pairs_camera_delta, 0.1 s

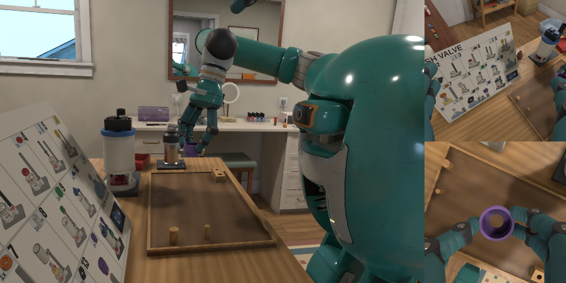R -43 6 683, -27 96 4, -62 -21 76, 31, tips 0 -24 145, 12 24 146, -12 24 147. L 8 -174 333, -79 43 43, 40 -15 90, 126, tips 0 75 145, 12 -74 147, -12 -74 147. Base. Camera 333, 5 -97 -23

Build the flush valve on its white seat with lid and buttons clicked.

R: position x=-21 y=-33 z=+32 rotation rx=+0.2 ry=+4.0 rz=+0.7 grip=-15 thumb thumb_x=+0 thumb_y=+16 thumb_z=-6 index index_x=+0 index_y=-13 index_z=-4 middle middle_x=+0 middle_y=-13 middle_z=-4 | L: position x=+0 y=+0 z=+0 rotation rx=+0.0 ry=+0.0 rz=-0.1 | base forward=+0 left=+0 turn_left=+0.0
